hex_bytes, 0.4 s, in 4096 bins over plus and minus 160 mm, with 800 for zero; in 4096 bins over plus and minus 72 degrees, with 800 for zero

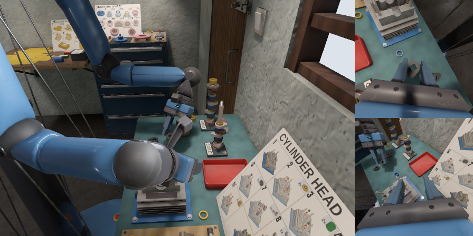R 18 391 400, 38 64 66, 87 0 -49, 50. L -36 491 653, -35 82 -45, -83 -5 56, 33. Base. Camera 589, -1 54 84, 100 2 0

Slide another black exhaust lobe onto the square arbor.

80080080080080080076B95E7394679AC74457AFFF800800800
